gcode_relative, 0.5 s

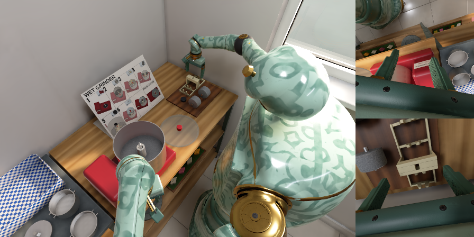R 419 -622 127, -1 0 -100, 95 -31 -1, 101. L 325 240 311, 1 1 -100, 75 66 1, 58. Base. Camera 165 385 968, 21 -58 -78, -94 -34 0

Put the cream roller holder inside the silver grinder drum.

T1 G91 G1 X5.1 Y2.0 Z-43.8 A0.1 B0.1 C0.5 S101.0
